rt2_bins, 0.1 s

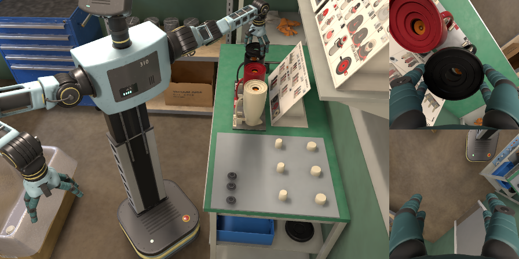R 380 -417 492, 0 0 -100, 0 100 0, 112, tips 19 -66 131, 19 66 131, -19 66 131, -19 -66 131. L -46 761 301, 2 -2 -100, -100 -9 -1, 99, tips 19 57 131, 19 -58 131, -19 -59 131, -19 56 131. Base. Camera 1029 -362 1284, -58 38 -72, 58 81 -4

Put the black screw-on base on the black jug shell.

0 128 128 128 128 128 128 0 128 128 128 128 128 128 128 128 128 128 128 128 127 130 126 128 128 132 64 128 128 128 129 128 127 128 128 127 128 128 127 128 128 128
